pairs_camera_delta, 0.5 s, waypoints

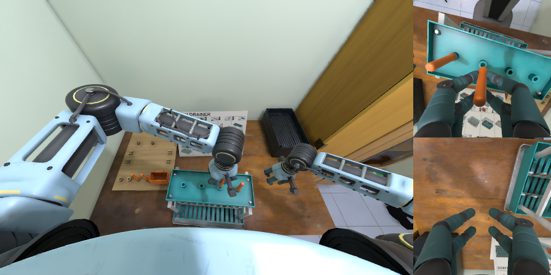R 307 187 625, 0 56 83, -100 5 -3, 22, tips 19 -19 131, 19 19 131, -19 19 131, -19 -19 131. L 50 145 501, -1 57 82, -98 15 -11, 7, tips 18 12 129, 19 -11 130, -19 -5 131, -19 4 131. Base. Camera 830, 0 -57 -82

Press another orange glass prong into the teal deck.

R: position x=+0 y=+0 z=+0 grip=+1 thumb thumb_x=+0 thumb_y=+0 thumb_z=-1 index index_x=+0 index_y=+1 index_z=+0 middle middle_x=+0 middle_y=+0 middle_z=+0 ring ring_x=+0 ring_y=-1 ring_z=+0 | L: position x=+0 y=+9 z=+11 rotation rx=+0.1 ry=+0.5 rz=+0.1 grip=-7 thumb thumb_x=+0 thumb_y=-29 thumb_z=-18 index index_x=+0 index_y=+45 index_z=-41 middle middle_x=+0 middle_y=+44 middle_z=-46 ring ring_x=+0 ring_y=-44 ring_z=-46 | base forward=+0 left=+0 turn_left=+0.0
